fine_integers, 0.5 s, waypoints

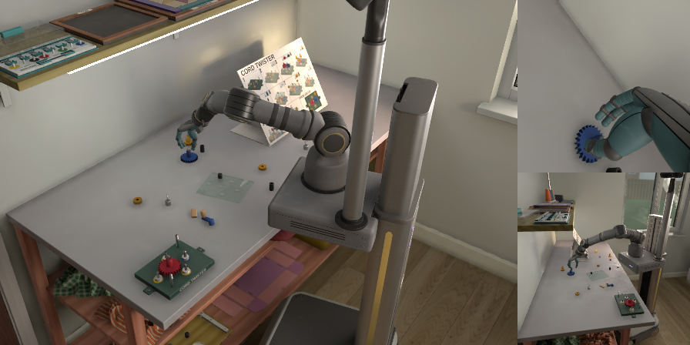R 593 -108 79, 0 0 -100, 100 -7 0, 29, tips 13 19 105, 20 60 105, 5 61 106. Base. Camera -271 1338 1110, 31 -76 -57, -92 -38 0
59284,-10815,7885,-22970,-21339,6,2898,1260,1871,10456,1998,5993,10541,540,6065,10569,0,0,0

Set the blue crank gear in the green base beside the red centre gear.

60818,-14447,7096,-23764,-20579,56,2892,1279,1823,10455,1996,6048,10540,536,5988,10561,9,4,3
